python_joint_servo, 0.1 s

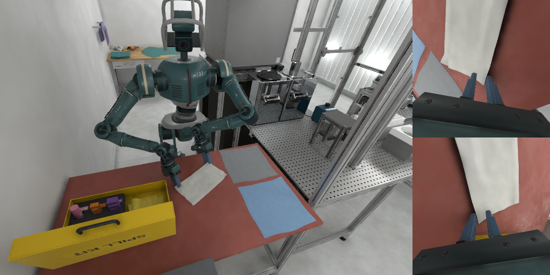R joints 34 46 -72 113 31 -61 -52, 406 -136 26, 38 22 -90, 78 45 43, 22. L joints 74 7 -130 118 42 -87 68, 285 73 27, 38 21 -90, -78 -46 -44, 22. Torso joints 480. Base. Camera 1078 -215 843, -76 26 -60, 30 95 4
right.servo_j([0.593, 0.805, -1.252, 1.968, 0.536, -1.062, -0.903])
right.gripper.move(0.022)
left.servo_j([1.296, 0.130, -2.267, 2.057, 0.733, -1.522, 1.190])
left.gripper.move(0.022)
torso.move(0.480)
base.move(0.000, 0.000, 0.000)

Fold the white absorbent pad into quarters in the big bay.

right.servo_j([0.608, 0.822, -1.247, 2.009, 0.562, -1.108, -0.900])
right.gripper.move(0.025)
left.servo_j([1.308, 0.138, -2.244, 2.092, 0.753, -1.532, 1.192])
left.gripper.move(0.025)
